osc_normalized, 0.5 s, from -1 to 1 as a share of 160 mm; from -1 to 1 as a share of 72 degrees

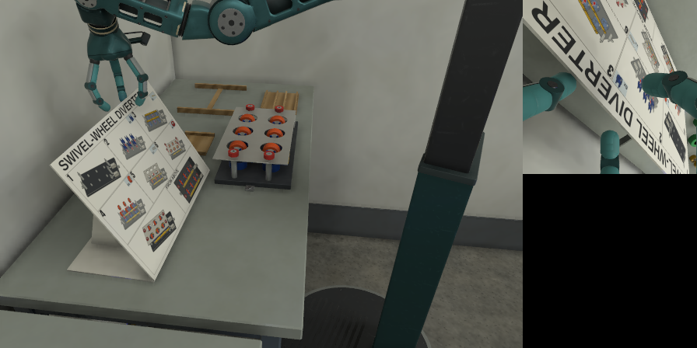R 568 289 271, -17 8 -98, -70 69 18, 64, tips 0 -41 153, 34 20 153, -35 20 153. Base. Camera -114 893 632, 40 -74 -55, -88 -48 1

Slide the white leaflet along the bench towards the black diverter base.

[-0.187, 0.036, 0.224, 0.003, -0.113, 0.158, 0.13, 0.000, 0.000, 0.000, 0.000, 0.000, 0.000, 0.000, 0.000, 0.000, 0.000, 0.000, 0.000]
